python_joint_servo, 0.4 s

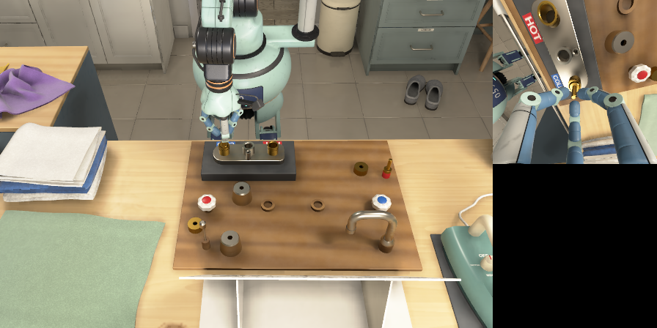R joints 3 14 113 -1 47 45, 410 -27 986, -4 -1 -100, 67 -74 -2, 16, tips 0 -19 146, 12 7 146, -13 7 146. Torso joints 276. Base. Camera 1221 68 1738, -68 -3 -73, -2 100 -3
arm.servo_j([0.055, 0.248, 1.972, -0.010, 0.827, 0.789])
arm.gripper.move(0.016)
arm.move_thumb(0.000, -0.019, 0.146)
arm.move_index(0.012, 0.007, 0.146)
arm.move_middle(-0.013, 0.007, 0.146)
torso.move(0.276)
base.move(0.000, 0.000, 0.000)

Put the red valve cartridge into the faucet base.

arm.servo_j([-0.121, 0.209, 1.896, -0.032, 0.943, 0.976])
arm.gripper.move(0.031)
arm.move_thumb(0.000, -0.024, 0.146)
arm.move_index(0.020, 0.012, 0.146)
arm.move_middle(-0.020, 0.011, 0.146)
